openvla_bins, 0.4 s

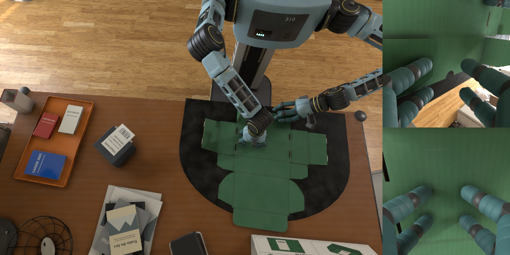R 250 56 993, 11 35 93, 98 10 -15, 30, tips 19 -23 131, 19 23 131, -19 23 131, -19 -23 131. L 371 -54 1010, -73 23 64, -68 -25 -69, 29, tips 19 23 131, 19 -23 131, -19 -23 131, -19 23 131. Base. Camera 980, -2 -34 -94

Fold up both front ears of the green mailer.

128 128 128 128 128 128 66 128 128 128 128 128 128 128 128 128 128 128 128 128 128 128 128 128 128 70 128 128 128 128 128 128 128 128 128 128 128 128 128 128 128
